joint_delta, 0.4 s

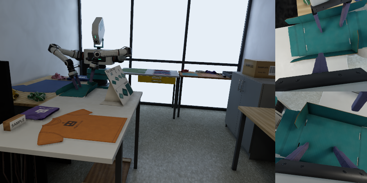R joints 111 38 -124 107 -64 50 -44, 425 -95 18, -4 34 -94, 99 13 0, 109. L joints 108 28 -103 96 -75 71 -24, 490 55 104, 10 -20 -97, -99 -3 -10, 0. Torso joints 333. Base. Camera 2278 708 480, -96 -11 -24, -12 99 4

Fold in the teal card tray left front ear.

R494498493503490490504501 L479481502396485505420500 B500500500
